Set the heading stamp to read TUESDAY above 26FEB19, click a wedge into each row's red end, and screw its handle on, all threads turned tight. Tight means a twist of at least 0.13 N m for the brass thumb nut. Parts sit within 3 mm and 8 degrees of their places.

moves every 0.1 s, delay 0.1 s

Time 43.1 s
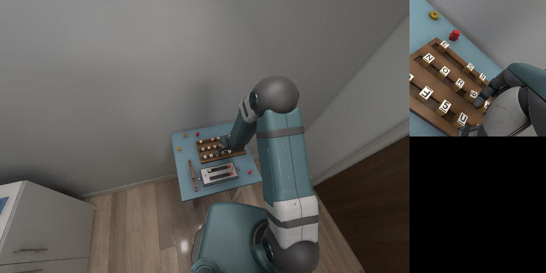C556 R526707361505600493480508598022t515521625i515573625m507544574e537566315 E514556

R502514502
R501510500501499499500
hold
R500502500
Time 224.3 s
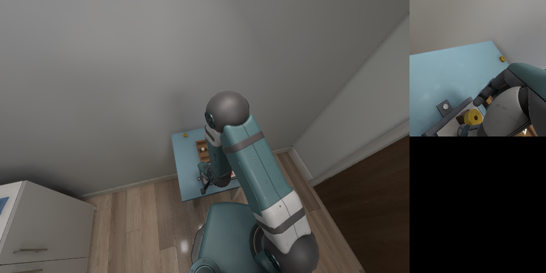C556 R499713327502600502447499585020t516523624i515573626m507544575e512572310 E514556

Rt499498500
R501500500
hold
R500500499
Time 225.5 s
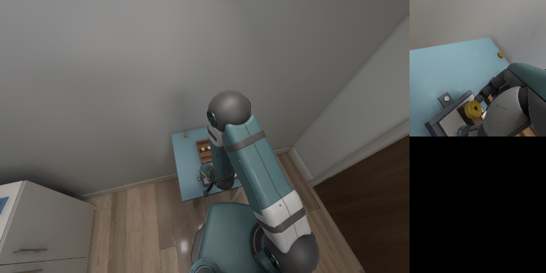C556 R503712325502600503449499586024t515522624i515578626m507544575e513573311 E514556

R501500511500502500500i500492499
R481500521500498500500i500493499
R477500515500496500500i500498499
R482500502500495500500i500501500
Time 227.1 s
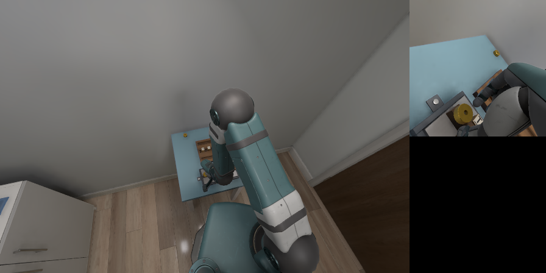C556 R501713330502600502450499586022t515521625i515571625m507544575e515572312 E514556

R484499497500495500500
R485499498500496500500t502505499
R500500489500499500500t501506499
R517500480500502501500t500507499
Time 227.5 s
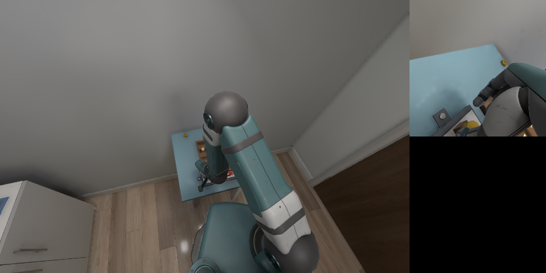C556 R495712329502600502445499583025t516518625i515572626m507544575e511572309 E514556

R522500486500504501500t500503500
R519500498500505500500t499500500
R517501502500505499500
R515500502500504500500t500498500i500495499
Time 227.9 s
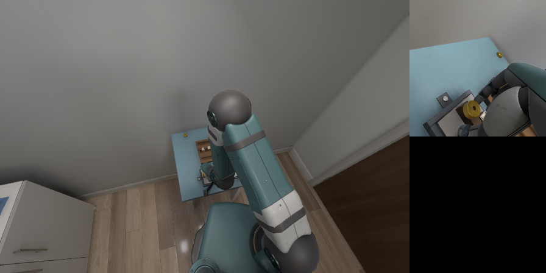C556 R503712325502600503450499586023t515523624i515577626m507544575e514573311 E514556

R500500511500501500500t500499500i500494499
R483500520500498500500i500494499
R478500514500496500500i500498500
R482500501500495500500i500500501
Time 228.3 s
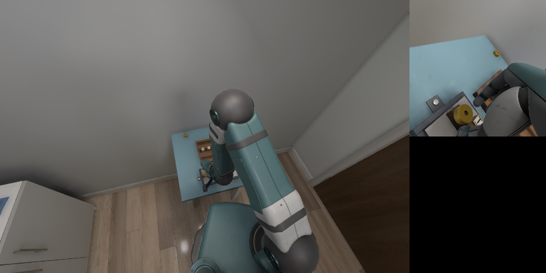C556 R501713330502600503450499587022t515521624i515571625m507544575e515572312 E514556

R484499497500495500500i500501500
R485499499500496500500t502505500i500501500
R496500494t502506500
R509500488500501500500
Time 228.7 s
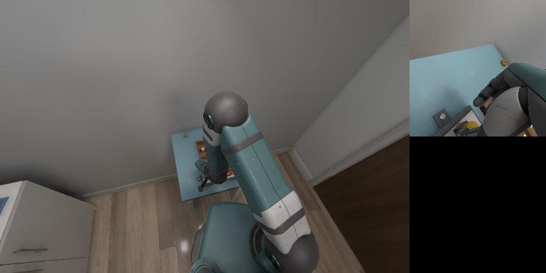C556 R495713329502600503445499583025t516518625i515572625m507544575e511572309 E514556

R515500492500503500500
R513501500500504500500t499500500
R507501503
Rt499499500
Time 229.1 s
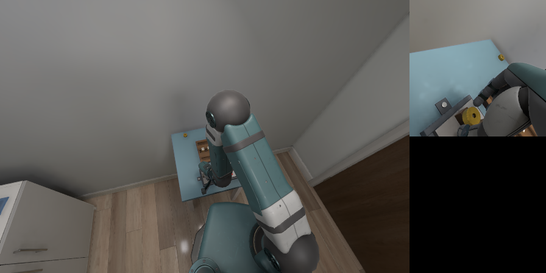C556 R500713327502600502448499585021t516522625i515572625m507544575e512573311 E514556

R501500500
R501500500
hold
hold
Rt500506500i500495500
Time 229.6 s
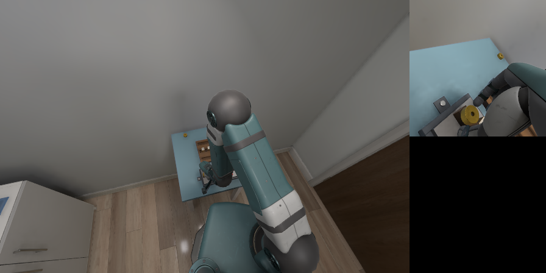C556 R500713327502600502448499586022t515521625i515572625m507544575e513573311 E514556

hold
Ri500495500
Rt500505500i500495500
Rt500505500i500495500
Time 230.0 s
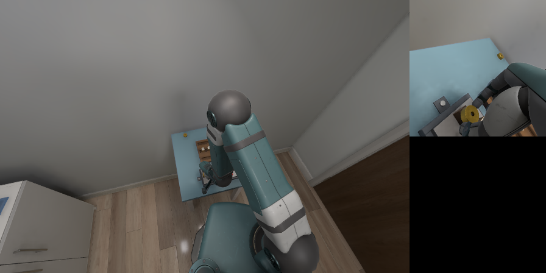C556 R500713327502600502448499585014t515527625i515568625m507544575e513573311 E514556

Rt500505500i500499500
Rt500502499i500497499
Rt500506498i501492498m500500498
Rt501510496i502487496m500500497
Rt501512496i502485496
Rt501512496m500500497
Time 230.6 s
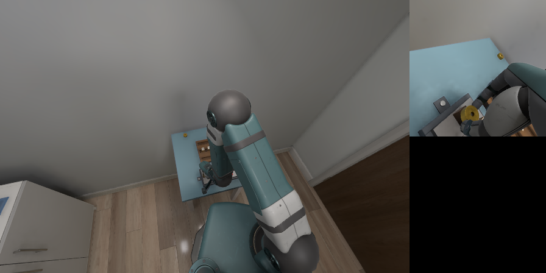C556 R500713327502600502448499585010t515530624i515566625m507544573e513573311 E514556

Ri502487497m500500497
Rm500500497
Rm500500497
hold
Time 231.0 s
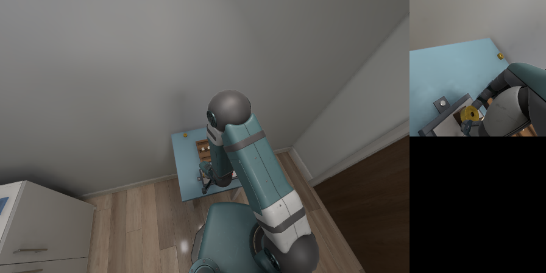C556 R500713327502600502448499585010t515530624i515565625m507544569e513573311 E514556

Rm500500497
hold
Rm500500497
hold
Rm500500497
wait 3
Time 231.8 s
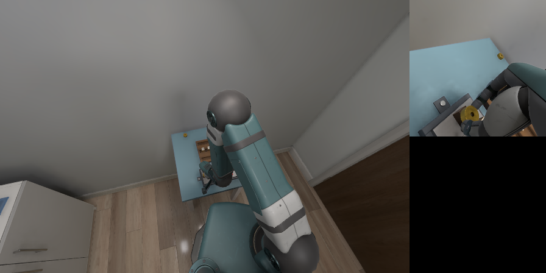C556 R500713327502600502448499585010t515530624i515565625m507544563e513573311 E514556

Rt501507498i501493498m500500502
Rt500496500i500504500m500500503
Rt498495500i501505500m500500503
Rt493497500i507503500m500500503
Rt487502500i512498500
Rt485507500i514494500m500500502
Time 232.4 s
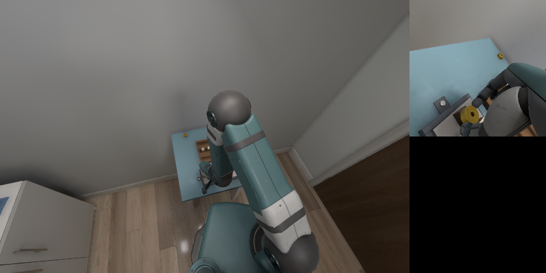C556 R500713327502600502448499585016t513526624i517569625m507544566e513573311 E514556

Rt490508500i510492500m500500502
Rt498510500i502491499
Rt507513499i495487497
Rt511514498i492486496m500500501
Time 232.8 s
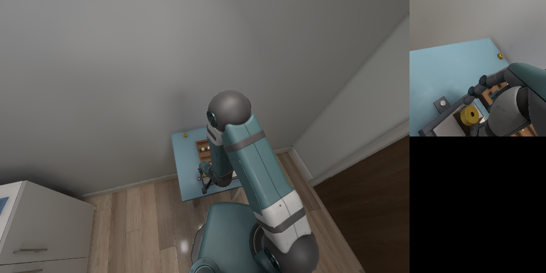C556 R500713327502600502448499585005t499533624i531561625m507544568e513573311 E514556

Rt512508499i494490497
hold
Rt512508498i494490496
Rt512509497
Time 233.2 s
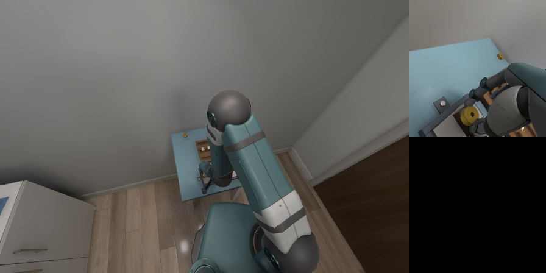C556 R500713327502600502448499585002t503535624i527560626m507544569e513573311 E514556

Rt513510496i493490495m500500501
Rt513512495i494489495
Rt512513495i494488495
Rt511514495i496487496
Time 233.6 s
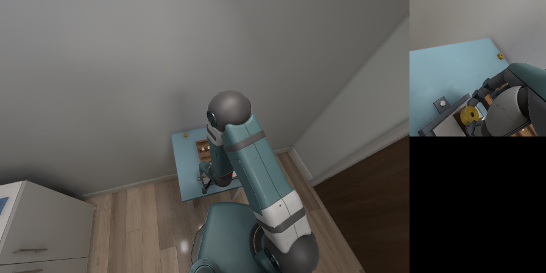C556 R500713327502600502448499585008t508531624i521563626m507544570e513573311 E514556

Rt510515495
Rt504499500i498501500
Rt503496500i499504500
Rt501495500i499504500
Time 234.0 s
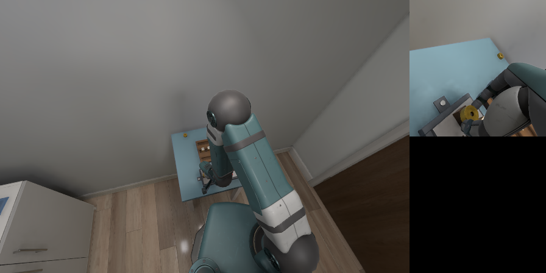C556 R500713327502600502448499585010t515530624i515565626m507544570e513573311 E514556

Rt496497500i503503500
Rt489500500i510500500
Rt484505500i515495500
Rt485508500i514493500
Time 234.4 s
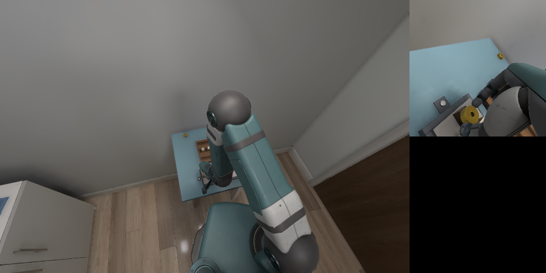C556 R500713327502600502448499585016t512526624i518569626m507544570e513573311 E514556

Rt493509499i506491499
Rt504512499i498488498
Rt511514498i493486496
Rt513509499
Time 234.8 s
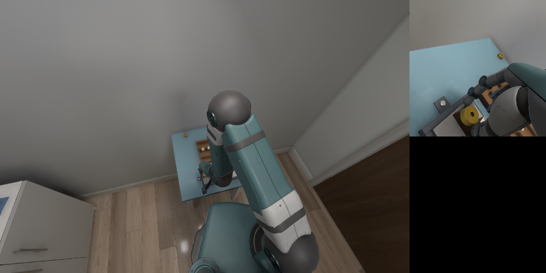C556 R500713327502600502448499585002t500535624i530560625m507544570e513573311 E514556

Ri494490497
Rt511508498
Rt512509498i494490496
Rt513509497i493490495
